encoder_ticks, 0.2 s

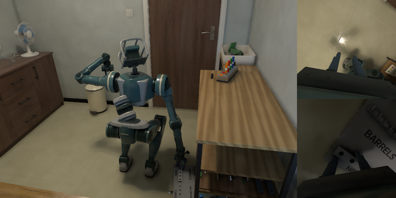R joints -24 21 -15 40 -133 16 6, 5 -374 23, 0 0 -100, -49 -87 0, 54. L joints 68 89 -36 126 -74 113 60, 302 381 737, 8 3 -100, 34 -94 0, 36. Torso joints 23. Base. Camera -1472 -591 1486, 85 28 -45, 29 -96 -5
1773,2282,1876,2506,539,2232,2117,54,2825,3058,1641,3480,1200,3339,2727,36,23,0,0,2048

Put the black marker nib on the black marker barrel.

1778,2285,1865,2495,572,2231,2099,0,2826,3057,1642,3480,1200,3341,2727,36,23,0,0,2048
